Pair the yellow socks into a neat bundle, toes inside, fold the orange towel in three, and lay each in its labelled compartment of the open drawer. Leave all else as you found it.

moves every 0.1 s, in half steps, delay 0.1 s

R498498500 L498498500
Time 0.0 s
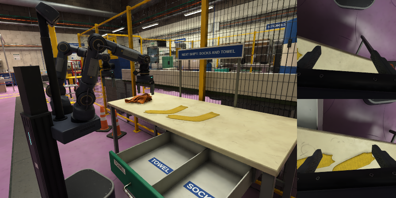C514 R494563521500600500419500559110e430478483 L415555579500600500419500559110e340476571

R498492500 L498494500
R498480500e500482500 L496480500e500482500
R496462500e500464500 L496462500e500464500
R496448498e498454500 L496450500e500454500
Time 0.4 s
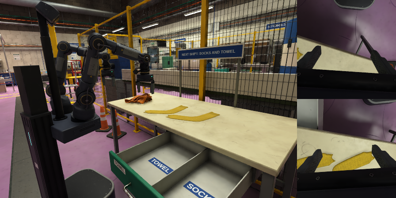C514 R494560521500600500419500559110e430477483 L415552579500600500419500559110e340475571

R496446498e498456498 L496448500e500456500
R498452500e500458500 L496452500e500458500
R498456500e500458500 L498456500e500458500
R496460500e502458502 L498460498e502458500
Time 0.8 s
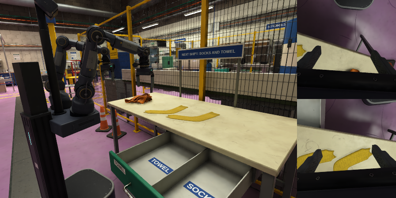C514 R494549520500600500419500559110e430468482 L415542579500600500419500559110e339466571

R496470500e504460502 L498470498e504460502
Re504476502 Le504476502
R498496500
hold
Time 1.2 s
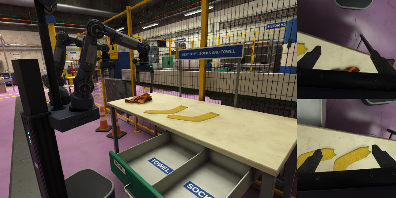C514 R494545521500600500419500559110e430460483 L415537579500600500419500559110e340458571

hold
hold
R488492510498526492500 L488496506500504500500
R477488521498554484500 L480494512498508500500
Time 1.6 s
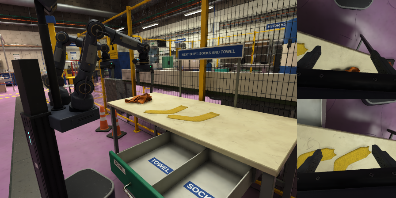C514 R494545521500600500420500560110e430460483 L415537579500600500419500559110e340458571

R469486527498566482500 L474494513498510500500
R471486527496566482500 L476494511498510502500
R473488525496566482500 L478494511500508502500
R473488525496566482500 L478494511500508502500
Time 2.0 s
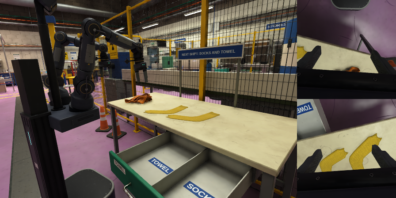C514 R489542527512599494457511590110e426459481 L411536582499600499424500565110e336457572

R469488523498566482500 L476492511498510502500
R469486523498566482500 L476492513498510502500
R469486523498568482500 L476494513498510500500
R469486525496568482500 L478494511498510500500
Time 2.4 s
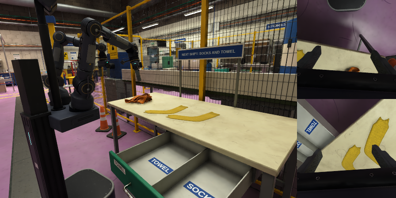C514 R483540532520597484505515599110e425459481 L406535584497600498428500570110e333457574

R469488525496568482500 L478494511498510502500
R469486523498566482500 L476494513500508502500
R469488523498566482500 L476494513500508502500
R465486523496568480500 L476492511498510502500
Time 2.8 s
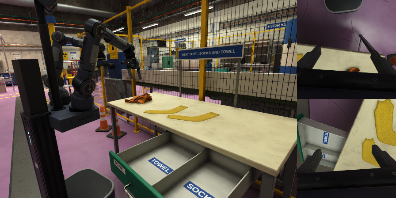C514 R477537537522593472552513584110e429459487 L402534587497600497433500574110e330457575

R465488523496568480500 L478494511498510502500
R467488523498566482500 L478494513498510500500
R467488523498566482500 L478494513500510500500
R467488523498562484500 L478494511500508502500
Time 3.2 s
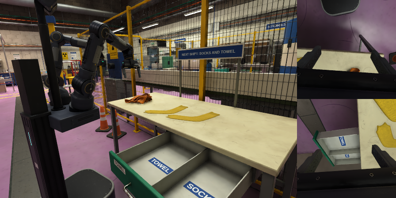C514 R471535542518590460587505550110e432460495 L398533590496600496439501579110e326456576

R478492513498540490500 L486496506
hold
L496498498500500500500
R498498498500500500500
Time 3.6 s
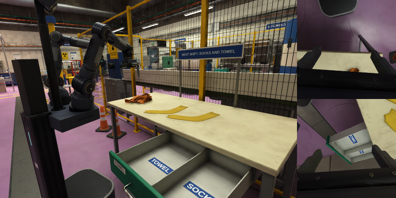C514 R467534545513588455596500528110e433461501 L396532591494600496441500581110e324456576

hold
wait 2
L498498498
R496498498
hold
